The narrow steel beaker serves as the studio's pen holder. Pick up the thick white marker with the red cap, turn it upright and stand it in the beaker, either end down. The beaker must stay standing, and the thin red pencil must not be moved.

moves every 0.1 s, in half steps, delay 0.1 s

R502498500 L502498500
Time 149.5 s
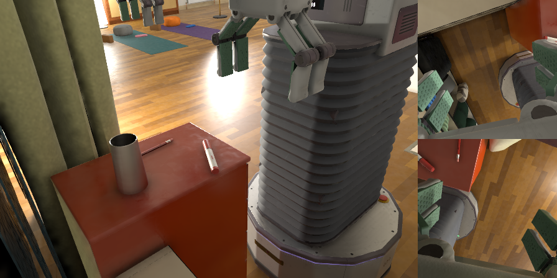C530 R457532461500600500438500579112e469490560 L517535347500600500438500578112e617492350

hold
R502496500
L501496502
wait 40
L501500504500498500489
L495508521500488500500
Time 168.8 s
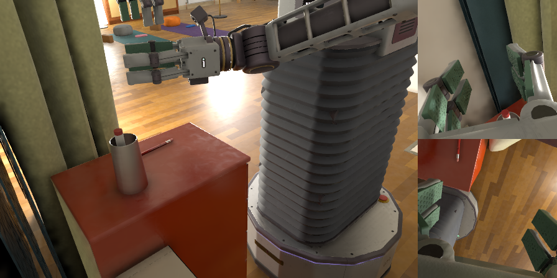C530 R457532461500600500438500578112e469490560 L466538390402500482482500598062e600495354

done
